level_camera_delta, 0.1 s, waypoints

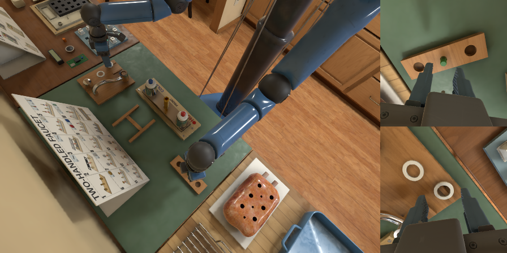R -284 762 660, 0 100 0, -24 0 97, 54. L 102 747 150, 0 100 0, -24 0 97, 34. Base. Camera 1702, 12 91 40, 99 -13 0

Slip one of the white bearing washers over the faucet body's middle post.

R499512500500500501500 L500500500499500500500 B501500500
